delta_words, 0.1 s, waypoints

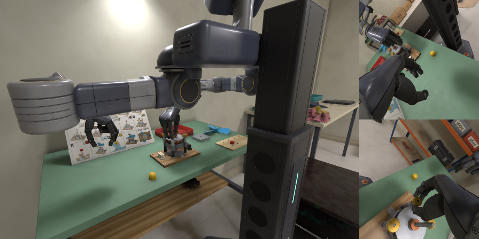R -37 265 717, 1 100 -1, -51 0 -86, 17, tips 15 31 124, 24 63 125, 6 62 125, -10 43 56, -22 42 51. L -286 235 576, 0 100 0, -96 0 -28, 40, tips 15 -19 124, 24 -74 125, 7 -74 125, -10 -40 66, -22 -39 59. Base. Camera 388, 0 26 97, 100 2 0

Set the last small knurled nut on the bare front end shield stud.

R down 8 cw 12 close 15t502516495i498491497m499493498r500500500l501498501 L right 0 cw 1t500500500i500500500m500500500r500500500l500500500 B500500500
